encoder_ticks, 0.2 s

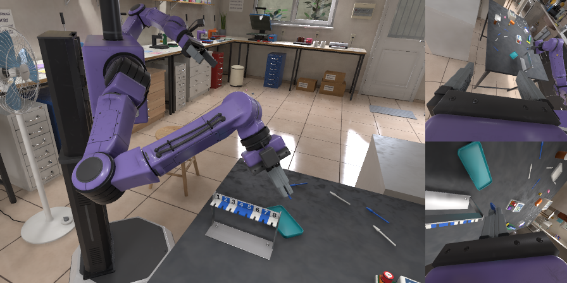R joints -36 49 -126 126 7 107 -117, 376 -595 147, 42 -44 -79, 86 -9 50, 3. L joints 141 55 67 141 82 31 48, 381 -11 333, 42 -76 -50, -76 -59 27, 94. Torso joints 712. Camera 24 -1002 513, 34 83 -44, 94 -35 5
1642,2600,614,3482,2125,3271,714,3,3650,2674,2806,3650,2986,2401,2596,94,712

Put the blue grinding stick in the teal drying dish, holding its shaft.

1618,2682,501,3476,2025,3259,781,0,3650,2674,2806,3650,2986,2401,2595,94,712
